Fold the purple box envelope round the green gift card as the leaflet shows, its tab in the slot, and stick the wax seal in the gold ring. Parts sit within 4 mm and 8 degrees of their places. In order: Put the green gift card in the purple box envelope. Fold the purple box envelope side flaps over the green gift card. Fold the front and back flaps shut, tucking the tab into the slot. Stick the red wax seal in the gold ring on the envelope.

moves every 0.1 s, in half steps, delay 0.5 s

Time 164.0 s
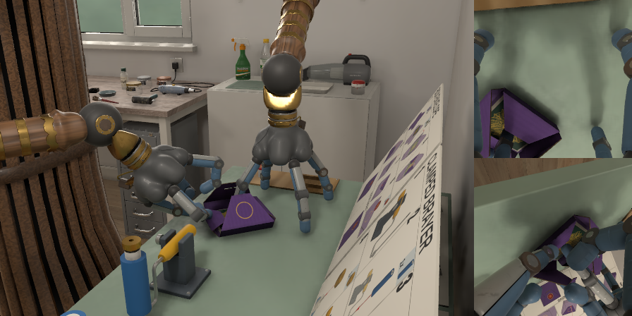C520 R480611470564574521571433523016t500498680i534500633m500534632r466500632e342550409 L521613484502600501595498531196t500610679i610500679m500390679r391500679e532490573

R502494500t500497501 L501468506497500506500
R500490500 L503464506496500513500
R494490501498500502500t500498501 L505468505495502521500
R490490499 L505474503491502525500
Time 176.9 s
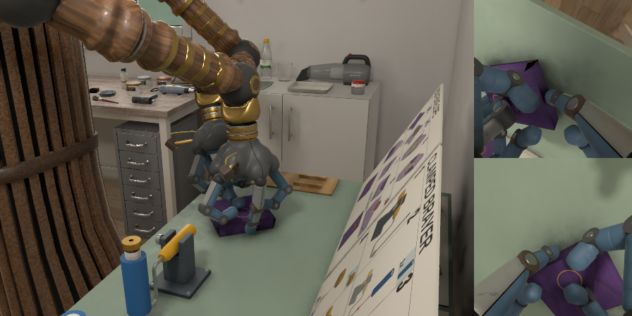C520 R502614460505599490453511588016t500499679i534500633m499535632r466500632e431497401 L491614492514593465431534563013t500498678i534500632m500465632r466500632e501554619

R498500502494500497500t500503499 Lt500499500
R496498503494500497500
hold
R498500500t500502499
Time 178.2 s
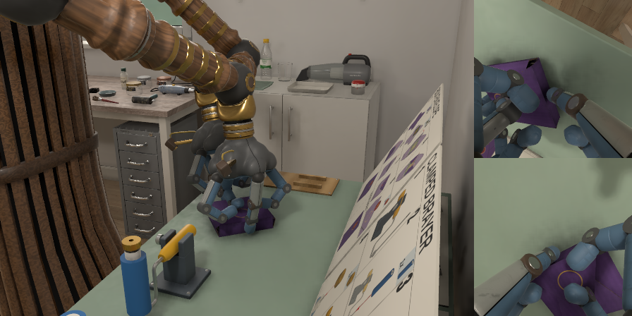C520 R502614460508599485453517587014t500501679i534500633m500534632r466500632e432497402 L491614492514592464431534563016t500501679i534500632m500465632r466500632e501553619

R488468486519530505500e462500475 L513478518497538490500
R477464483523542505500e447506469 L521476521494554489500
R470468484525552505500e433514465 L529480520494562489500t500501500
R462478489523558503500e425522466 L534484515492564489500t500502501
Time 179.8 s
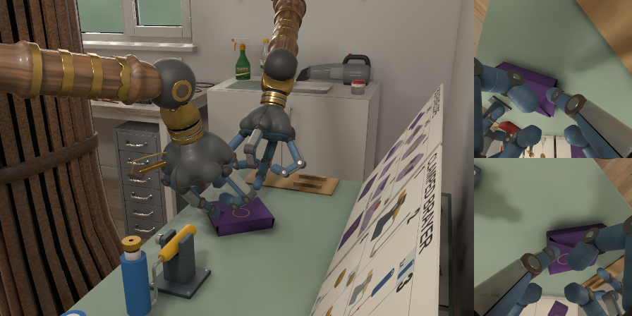C520 R483603457523593530552463577015t500500679i534500633m500534632r466500632e380512384 L509607497475586455538551577016t500500679i534500632m500465632r466500632e530499621

R483534539510550483500e426592565 L516520451495560505500e499532375
R491532536508540483500e437588571 L506520453495552507500e495520376
R498522531506528487500e451580571 L497518464497538506500
R503512520503516494500e473558554 L493512481498522502500
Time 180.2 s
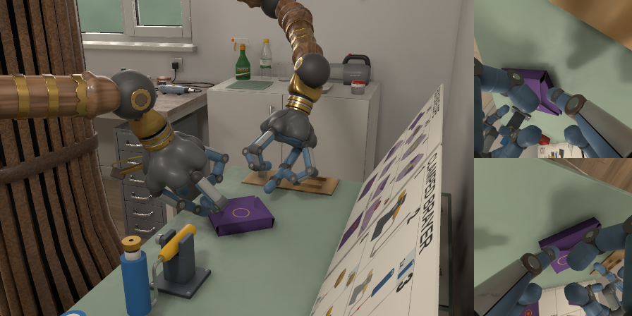C520 R478606462540587528570451552015t500500679i534500633m500534632r466500632e360528390 L515608492458583465563555555016t500500679i534500632m500465632r466500632e527515614

R503504510499506496500e490532532 L495504493498508500500
R503502506500502498500
R500500502
hold
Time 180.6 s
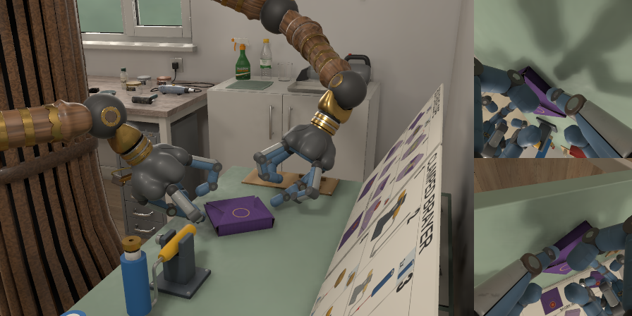C520 R476612469557580519576440525015t500500679i534500633m500534632r466500632e345547406 L517612483442579481575561526016t500500679i534500632m500465632r466500632e526521589

hold
hold
R500500502500502500500 L496498499500502500500
R502500502 L491498495500504500500
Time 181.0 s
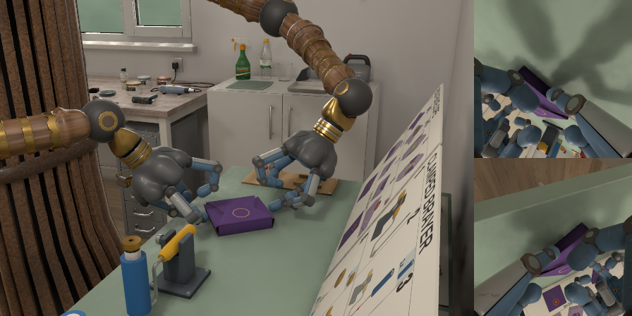C520 R477613470559579517575438522015t500500679i534500633m500534632r466500632e343551410 L516613482441579483575562522016t500500679i534500632m500465632r466500632e526521587

R502500502 L489498495
R502498502 L492500497
R503498504 L494500499
R503500504 L494498501
hold
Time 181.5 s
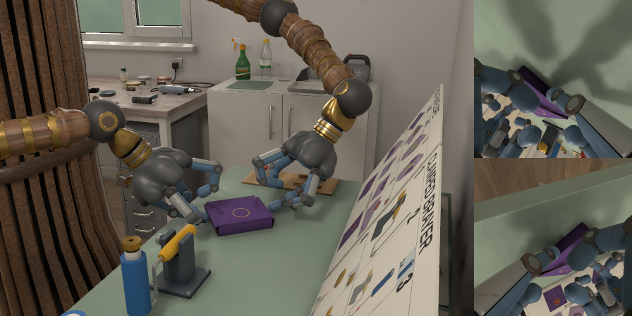C520 R477613470559579517576438521015t500500679i534500633m500534632r466500632e343552410 L515613481440579484576562521016t500500679i534500632m500465632r466500632e525521585

hold
hold
hold
R500498502
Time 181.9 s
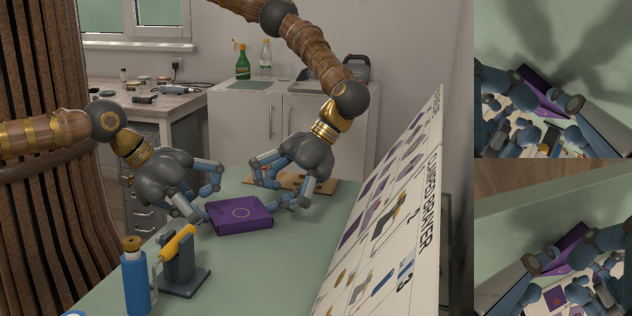C520 R478613470559579517576438521015t500500679i534500633m500534632r466500632e344552411 L514613480440579484576562521016t500500679i534500632m500465632r466500632e525522585

L496498503
hold
Lt500499500
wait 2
Lt500501500
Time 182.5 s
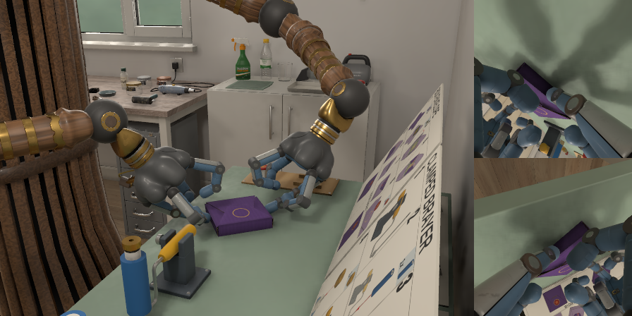C520 R478613470559579517576438521015t500500679i534500633m500534632r466500632e344552411 L514613480440579484576562521016t500500679i534500632m500465632r466500632e525522585

Lt500498498
R496498503 L500500502t500499499
R494498501 L502500502t500501500
R492496499 L505494503t500501501
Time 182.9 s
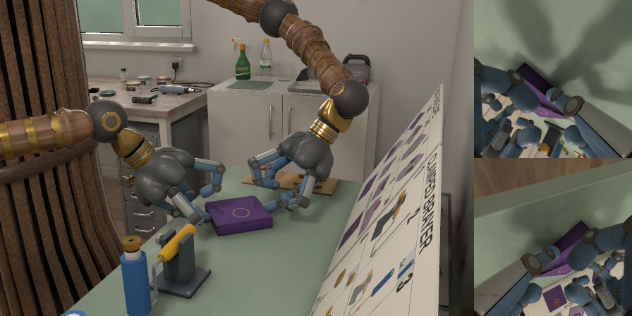C520 R478613470559579517576438521015t500500679i534500633m500534632r466500632e344552411 L514613480440579484576562521015t500500679i534500632m500465632r466500632e525522585

R492490499 L507488505
R490478499499500504500 L509478505501500494500
R486466500497500510500 L506470503502500486500
R477446497494500517500 L504458501507500475500e523440505
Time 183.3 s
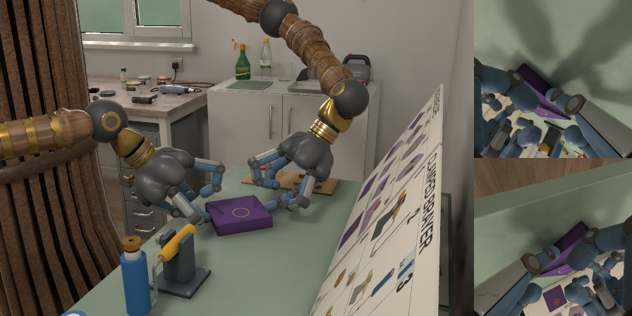C520 R478613470559579517576438521015t500500679i534500633m500534632r466500632e344552411 L514613480440579484576562521014t500499678i534500632m500465632r466500632e525522585

R464420491491500525500 L503446504511500460500e532408498
R454406488492500531500 L503440504513500450500
R448406489490500532500 L500446502515500447500
R454420490492500527500 L498458500512500456500
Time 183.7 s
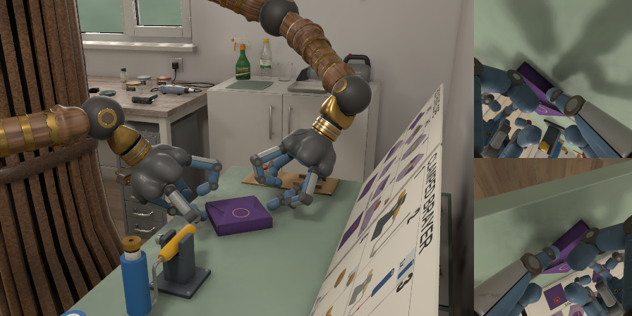C520 R476610470558580516577440522015t500500679i534500633m500534632r466500632e344550408 L516610481443581484578559521015t500500679i534500632m500465632r466500632e527518587

R469444494495500519500 L498470500510500468500
R482468498496500513500 L498482502506500483500
R492486501
hold
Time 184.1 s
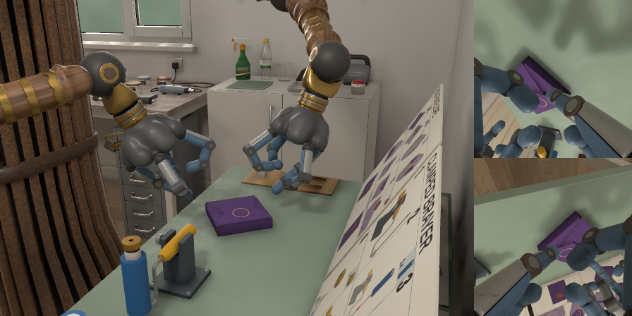C520 R467593467541590512587457524015t500500679i534500633m500534632r466500632e355541399 L518600481471595492592530526015t500500679i534500632m500465632r466500632e533496585

L500498502500500500500
hold
L498498502t500506503i502500506m500499505r498500506
Lt500533510i520500529m500489525r480500529
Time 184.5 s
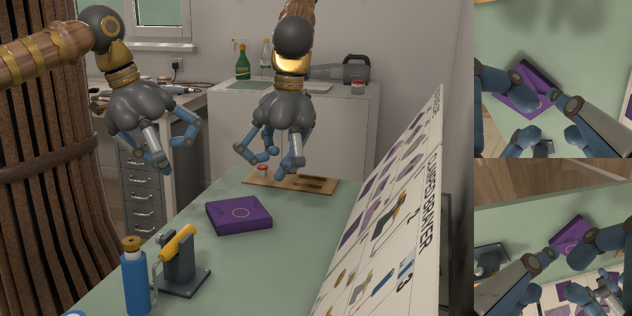C520 R461583465530595508592469526015t500500679i534500633m500534632r466500632e361536395 L518594481491600497596509527015t500500679i534500632m500465632r466500632e534488581

Lt500572511i561500544m500461544r437500543
Lt500586502i598500523m500441540r407500527
Lt500577490i583500503m500442522r413500499
Li550500486r449500485
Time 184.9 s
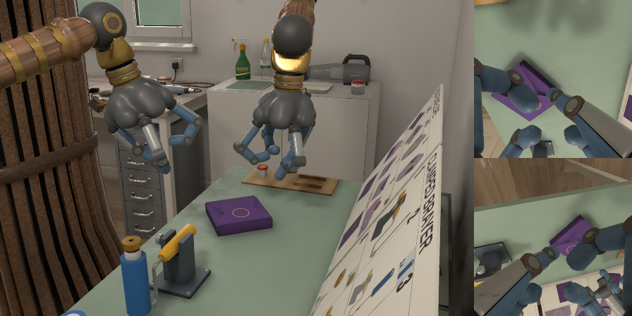C520 R461583465530595508592469526015t500500679i534500633m500534632r466500632e361536395 L518594481491600498596509527016t500501679i534500633m500465633r465500633e534488581

Li519500489m500480498r479500487
Lt500506497i512500491r490500492
Lm500494499
hold
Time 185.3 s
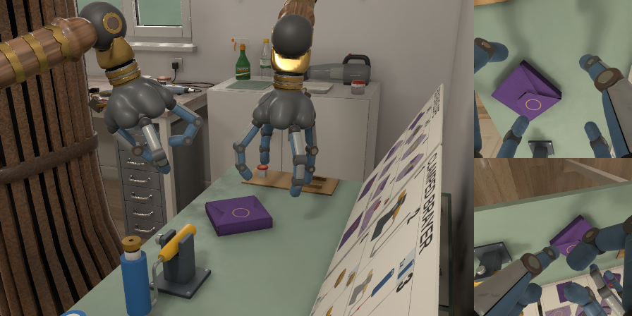C520 R461583465530595508592469526015t500500679i534500633m500534632r466500632e361536395 L518594481491600498596509527159t500589687i623500672m500411680r378500673e534488581

hold
R497494492 L497500510500500498500t500491500m500507500
R495492480496502501500 L497500519499500496500t500487500m500513500e502492512
R493486467492502499500 L494498533497500494500t500488500e504488526
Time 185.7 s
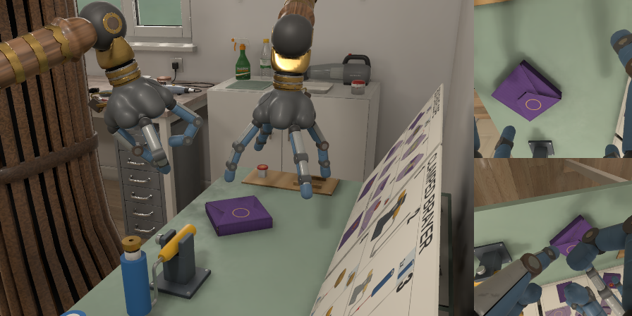C520 R461583465530595508592469526015t500500679i534500633m500534632r466500632e361536395 L518594481491600498596509527196t500609679i645500659m500391679r356500659e534488581

R492482455490504499500 L494498543495500493500t500492500m500511500e505488540
R490480445490504501500 L491500550495500491500t500495500m500511500e506486542
R490480441490504501500 L491498554496498488500t500496500m500512500e504486542
R492478441488504502500 L493496551497498490500t500495500m500511500e502490544
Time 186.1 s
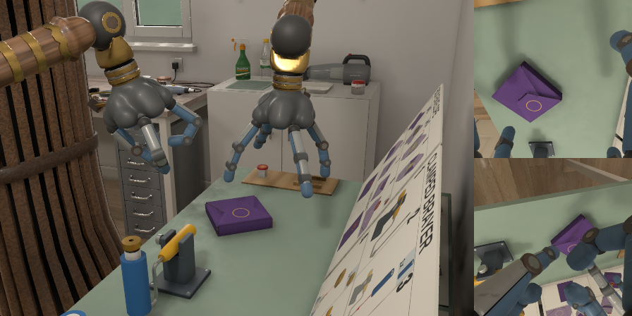C520 R460582463529595507592470526015t500500679i534500633m500534632r466500632e360535395 L518595483493600497596508527185t500602679i646500658m500397679r355500658e534487582

R490478441488504502500 L491500552497500490500t500493500m500512500e500494542
R490480441488504502500e482472488 L491500554497500490500t500492500m500512500e500492542
R490478441488504502500e484476488 L491500554497498490500t500492500m500512500e500490542
R490478441488504500500e484474490 L493502551497498492500t500492500m500512500e498494541
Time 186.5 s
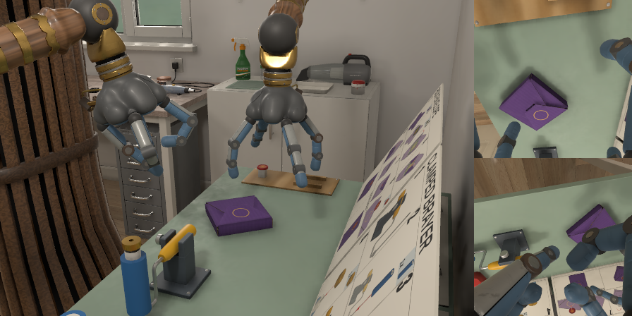C520 R459578451529596499593472525015t500500679i534500633m500534632r466500632e355529391 L517594493500600494596501527162t500593679i646500658m500411679r355500658e535483592

R492478441488504500500e484466490 L495502549t500492500m500512500
R490480445488504502500 L493510549502500500500t500492500m500512500
R491480449488504502500 L495514549505500503500t500492500m500512500
R495486460492504501500 L495518549507502505500t500492500m500512500
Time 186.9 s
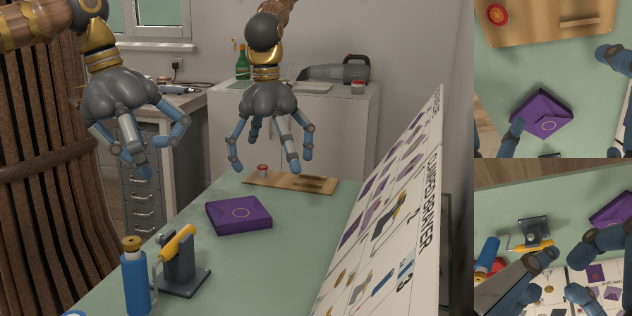C520 R456574437528596490594475525015t500500679i534500633m500534632r466500632e350522389 L515595504508599491596495528139t500584679i646500658m500425679r355500658e535481602

R497490476494502501500 L494518547507502507500t500489500m500512500
R497494490 L494518545507500507500t500488500m500512499
L494518547507500507500t500488500m500512494
L494516547507500507500t500488500m500512490
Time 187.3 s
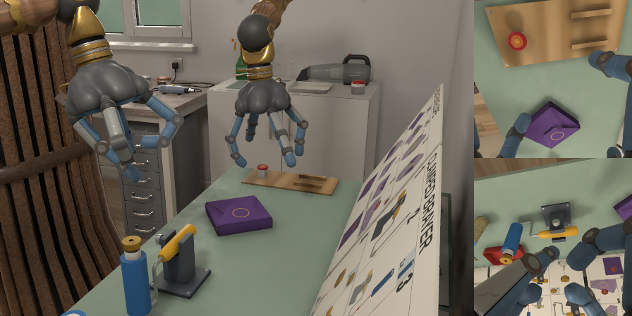C520 R455569424527594481594478524015t500500679i534500633m500534632r466500632e345516387 L514597515509599491596494528116t500574679i646500658m500439679r355500658e535480610

L494514543505500505500t500487500m500511488
L496512533505500503500t500487497m500505493
L497508521t500487491m500505493e500496500
L497502510502500502500t500488488m500504496
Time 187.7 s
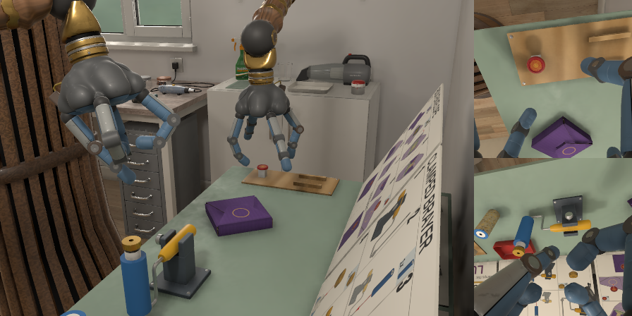C520 R454568420527594479595479524015t500500679i534500633m500534632r466500632e344514386 L513601525503600496596498527087t500560679i646500658m500453677r355500658e534481616

Lt500489487m500503497
Lt500492496i499500500m500505497r500500501
Lt500493499i497500503m500514492r505500504
Lt500503502i500500499m500499500r499500500
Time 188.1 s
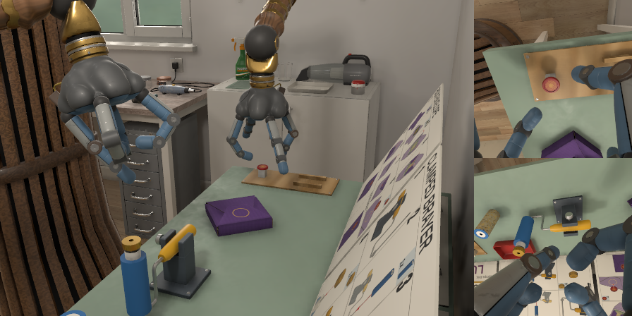C520 R454568420527594479595479524015t500500679i534500633m500534632r466500632e344514386 L512604532500600499596500527060t500544676i646500658m500464666r355500658e533481620

Lt500501497m500499502
L500504500t500500496m500500504
L500508500t500497497m500503502
L498516500t500497499m500504500
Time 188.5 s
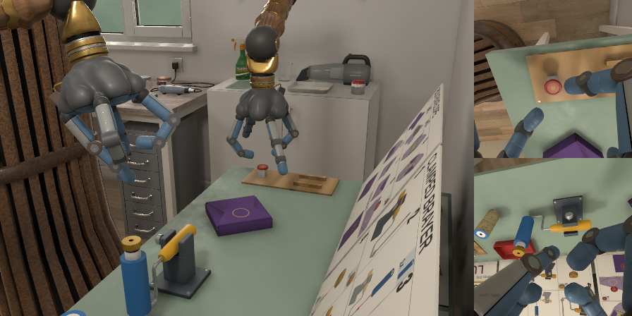C520 R454568420527594479595479524015t500500679i534500633m500534632r466500632e344514386 L512604532500600500596500527041t500532666i645500658m500471661r355500658e533481620

L498522500t500497500m500505500
L498524500t500495500m500505500
L500520500t500495500m500505500
L500516500t500495500m500505500
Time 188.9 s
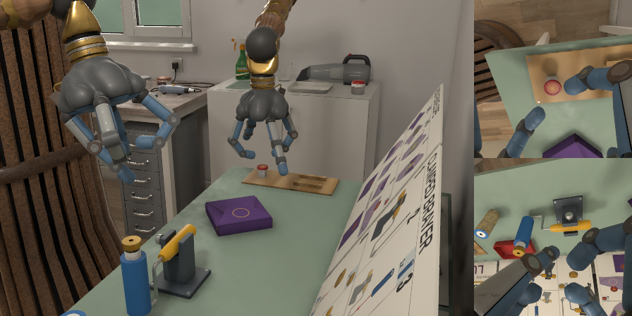C520 R454568420527594479595479524015t500500679i534500633m500534632r466500632e344514386 L513605532500600500596500527040t500532663i641500662m500473663r354500657e533481620

L498510502t500495500m500505500
L498504502t500495500m500505500
Lt500495500m500504501
Lt500498500m500503501
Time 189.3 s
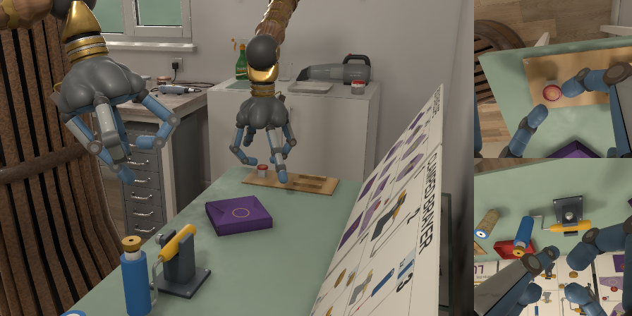C520 R454568420527594479595479524015t500500679i534500633m500534632r466500632e344514386 L512610532500600500596500527029t500527663i641500662m500478663r354500657e533485618

Lt500500499m500503501
Lt500501499m500503501
Lm500503501
Lm500503502
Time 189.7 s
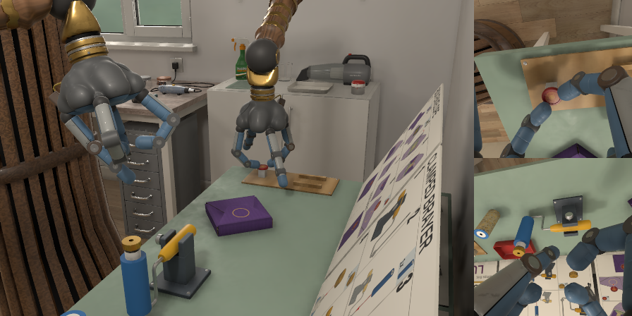C520 R454568420527594479595479524015t500500679i534500633m500534632r466500632e344514386 L512611531500600500596500527018t500522663i640500662m500484661r354500657e533486618

Lm500503502
Lm500503502
L501502504m500503502
Lt500497498i504500496m500501499r503500502
Lt500495497i499500500m500503497r507500506
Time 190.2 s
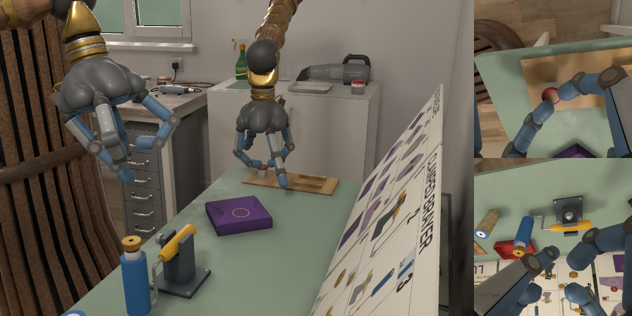C520 R454568420527594479595479524015t500500679i534500633m500534632r466500632e344514386 L512611531500600500596500527013t500522663i640500662m500489661r354500657e533486618

Lt500495498m500502498
L498494502t500499499i503500498m500496500r503500503
L496488503t500505501i509500492m500484503r497500498
L496490503t500510502i509500493m500476504r494500495
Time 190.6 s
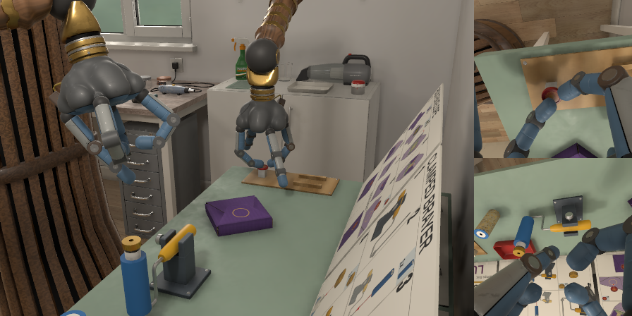C520 R454568420527594479595479524015t500500679i534500633m500534632r466500632e344514386 L512611531500600500596500527008t500522663i640500662m500495661r354500657e533486618

Li509500492m500480503
Li505500496
Li503500497
hold
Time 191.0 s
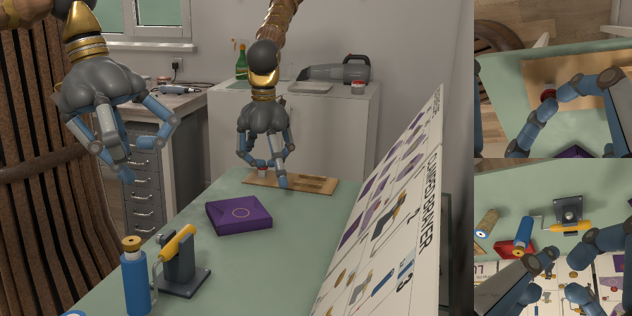C520 R454568420527594479595479524015t500500679i534500633m500534632r466500632e344514386 L513611532500600500596500527005t500519661i636500666m500494659r360500662e533486618

hold
hold
hold
hold
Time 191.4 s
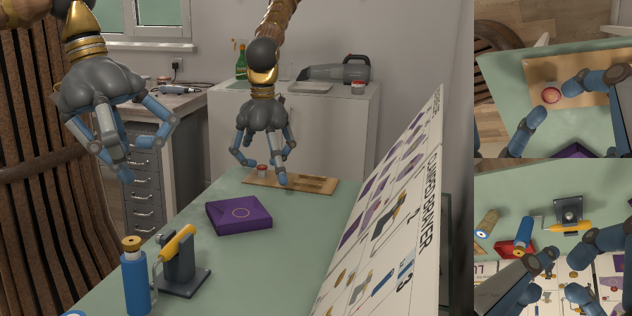C520 R454568420527594479595479524015t500500679i534500633m500534632r466500632e344514386 L512610532500600500596500527037t500529663i645500659m500473663r354500658e533486619

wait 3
L498502502
L498504502
L498506502
L500506502
hold
hold
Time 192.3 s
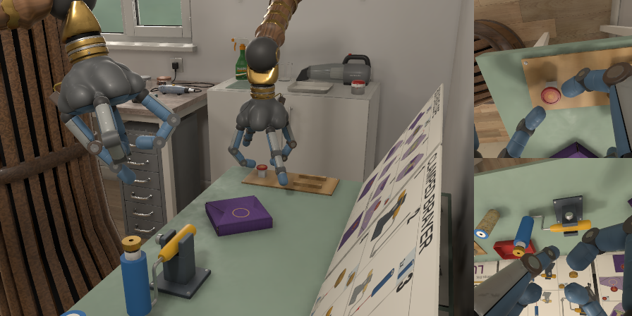C520 R454568420527594479595479524015t500500679i534500633m500534632r466500632e344514386 L512610532500600500596500527038t500529663i646500658m500472663r354500658e533486619

hold
L496500501t500494500m500505500
L494500501
Lm500505500
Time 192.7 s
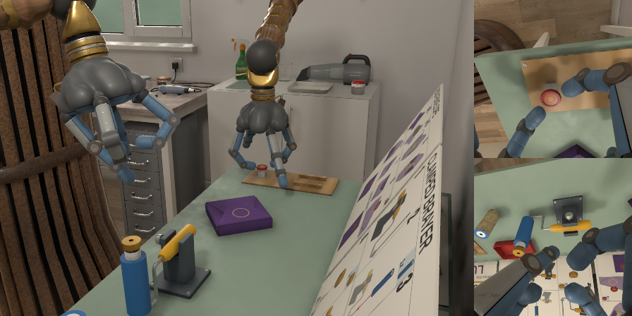C520 R454568420527594479595479524015t500500679i534500633m500534632r466500632e344514386 L513611532500600500596500527038t500529663i646500658m500472663r354500658e533487618

Lt500495500m500505500
Lt500495500m500505500
Lt500495500m500505500
Lt500499499m500502499
Lt500497497i496500504m500505496r502500502
Li492500506r506500505
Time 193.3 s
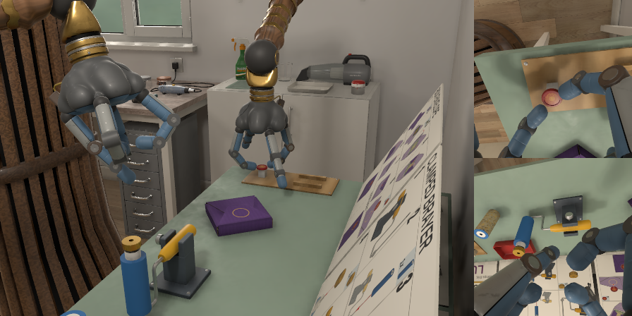C520 R454568420527594479595479524015t500500679i534500633m500534632r466500632e344514386 L512612531500600500596500527027t500523663i646500658m500476663r354500658e533487618

Lt500496497m500506496r508500507
Li492500506r508500506
Li492500506r507500505
Li492500505
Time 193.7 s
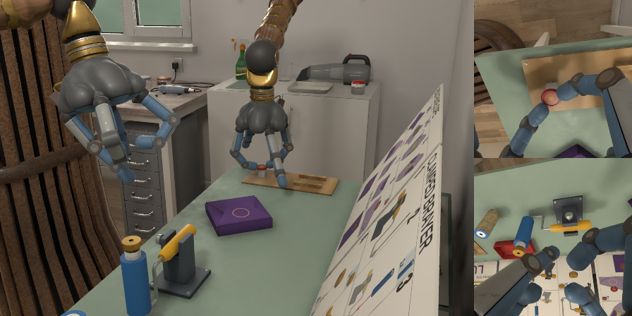C520 R454568420527594479595479524015t500500679i534500633m500534632r466500632e344514386 L512611532500600500596500527023t500520664i646500658m500478664r354500658e533487618

Li492500505r507500504
Lt500496498i493500504r507500505
L498498502r507500505
L498494502r506500503
